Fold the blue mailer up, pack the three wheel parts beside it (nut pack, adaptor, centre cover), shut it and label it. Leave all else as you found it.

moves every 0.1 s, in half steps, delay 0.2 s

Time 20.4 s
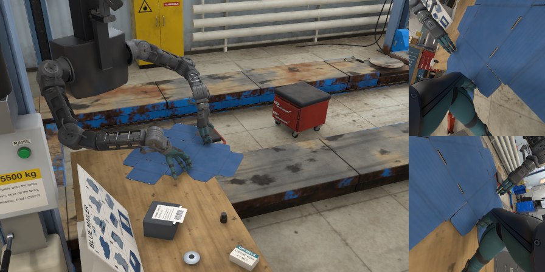C530 R477758609539585464536522591096t515488623i522596627m504606625r487607622e364714613 L509758696547588509527476593096t515512623i521395624m504394625r487393622e475705801

R496476511501502496500t500503501i499506499m500496500r500497500 L527488531499488521500m499500500
R479496528504502495500t500503501r500497500 L527496531498484529500m499501500
R463504548504502495500t500504501i499500499m500496500r500497500 L527500531497480533500
R453508564505502493500t500507501i499500500m500500501r500497500 L527504531497478533500
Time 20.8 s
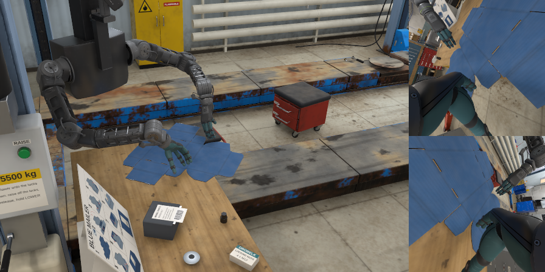C530 R476750611540584464538521590096t515489623i522601626m504603625r488604622e361714612 L514754702537592511524479595096t515512623i521394624m505393625r487393622e476699804

R450510571505504491500t500502500m500498500 L526504529498478533500
R442510577507506492500i500500499 L520504522498480535500
R434510580507506492500i500499500 L515506516498480535500
R431512583508504490500 L512508509496480535500
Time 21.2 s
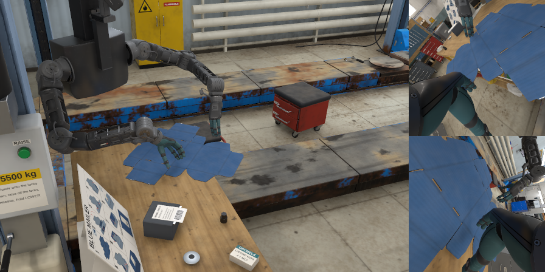C530 R465752625544583466541516590091t515495624i520601626m504601626r488601622e348722613 L518755709510599512513486598096t515512623i521394624m504394625r487393622e476699804

R433512584510502491500 L508512503494480534500
R430508585510502491500 L506520500494480534500
R429502589508502490500 L506524496494480534500
R442506577503504486500 L505530493494480534500
